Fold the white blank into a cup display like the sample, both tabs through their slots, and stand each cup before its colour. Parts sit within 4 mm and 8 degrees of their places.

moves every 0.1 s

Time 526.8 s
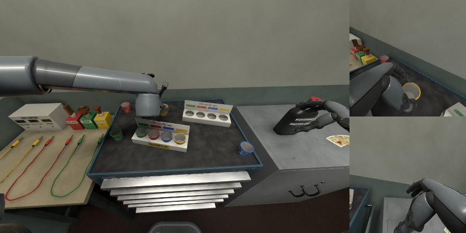C543 R622574332483584552544459580088t516494623i528599624m506599625r483598621e613529202 L487590366548572550579489439027t517485624i526428625m506456567r487459560e409520297

L552495496
L551495496
L551496495
L551496495e546500513
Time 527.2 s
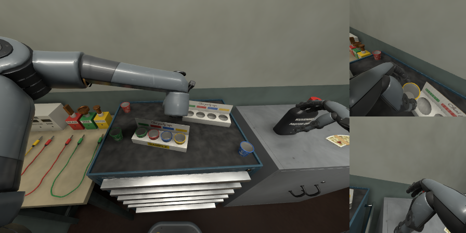C543 R622574332483584552544459580088t516494623i528599624m506599625r483598621e612529202 L509588364548572550579489440025t516484623i526428625m506456567r487458559e427521306

L551497495
L552497496
L552498496
L551499496
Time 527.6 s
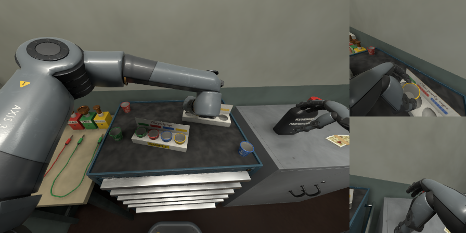C543 R622574332483584552545459580088t516494623i528599624m506599625r483598621e612529202 L532587362548572550579489440025t516484623i526428625m506456567r487458559e447522309

L550500496
L551500496t501496500r500500501
L548501496
L541503497m500500501
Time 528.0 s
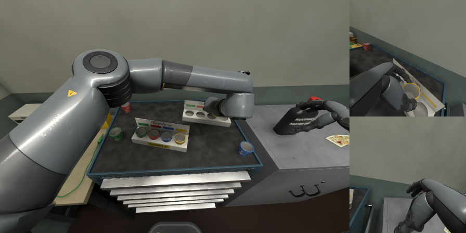C543 R622574332483584552545459580088t516494623i528599624m506599625r483598621e612529202 L553587360548572550579489440025t516484623i526429625m506456567r487458560e468527308

L530505499t501497500i500504499
L519505501r500501501
L508503501m500500501
Lt501495500
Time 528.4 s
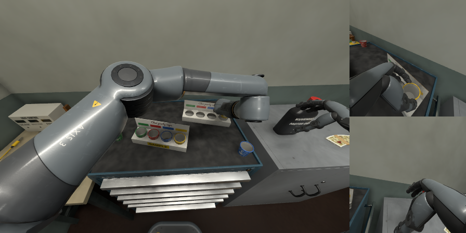C543 R622574332483584552545459580088t516494623i528599624m506599625r483598621e612529202 L563589360548572550579489440025t516484623i526429625m506456568r487459561e477531305

L499500500t501494499i500504499
Li500505499m500500499r500500499
L500500501
L500502504t500495500r500499499
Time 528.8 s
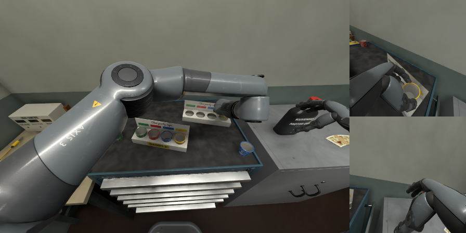C543 R622574332483584552544459580088t516494623i528599624m506599625r483598621e612529202 L563589360548572550579489439025t517484623i526429625m506456568r487459560e477531305

L500505506
L500510505
L500514502
L500517500
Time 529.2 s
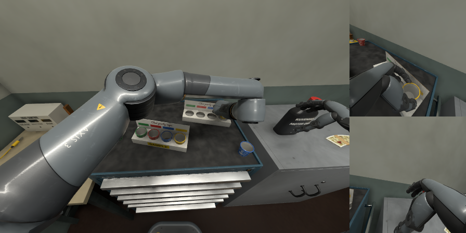C543 R622574332483584552544459580088t516494623i528599624m506599625r483598621e612529202 L563593362549572550579489439025t516484624i526429625m506456568r487458560e478533305

L500518500
L500515500
L499511500
L499506500t502496500i500504500
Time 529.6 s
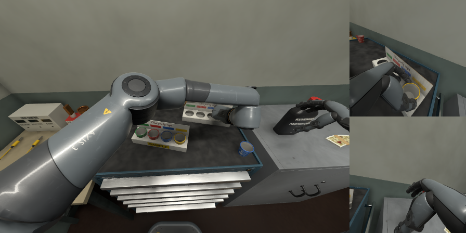C543 R622574332483584552545459580088t516494623i528599624m506599625r483598621e612529202 L563600362549572550579489439025t516483624i526429625m506456568r487458560e479537305

hold
Lt501497500m500500501r500501501
Li500503499
Lt500498500
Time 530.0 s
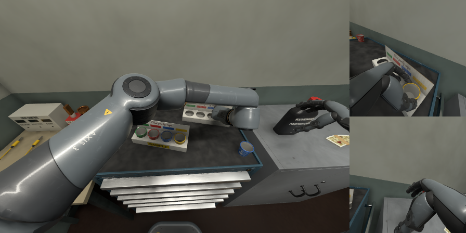C543 R622574332483584552544459580088t516494623i528599624m506599625r483598621e612529202 L563600362549572550579489439025t517484624i526429625m506456568r487459561e479537305

L500501500t500499500i500501500r500499500
L501501499t501500500i500499500m500500499r500499499
L501501499t500501500i500498500
Lt500502500i500498500
